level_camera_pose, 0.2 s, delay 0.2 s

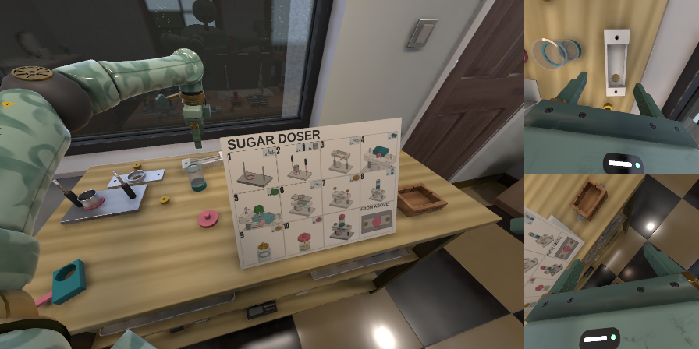R 428 222 111, 21 87 44, 89 1 -45, 110. L -216 309 538, -8 100 0, -15 -1 99, 83. Base. Camera 438, 0 67 75, 100 0 0
R607556278521587544589501455110 L446577385492600500485499599083 B500500500

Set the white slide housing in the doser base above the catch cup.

L445589388502600501460500592083
